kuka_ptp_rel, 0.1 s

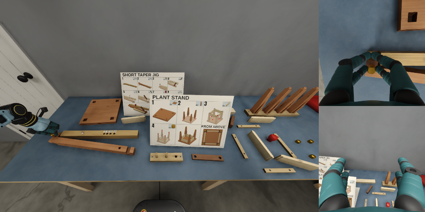R joints -22 67 88 120 89 -79 92, 380 -484 552, 97 2 -22, 4 -100 8, 112, tips 19 -66 131, 19 66 131, -19 66 131, -19 -66 131. L joints 78 75 -99 59 103 -59 71, 476 609 63, 21 0 -98, 1 -100 1, 0, tips 18 5 130, 19 -9 130, -19 -17 131, -19 16 131. Torso joints 731. Base. Head 0 45. Camera 133 0 614, 71 0 -71, 0 -100 0

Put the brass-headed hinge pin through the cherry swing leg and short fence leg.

L: PTP_REL {A1 -0.32, A2 -0.10, A3 -0.02, A4 -0.07, A5 0.14, A6 0.32, A7 -0.04}
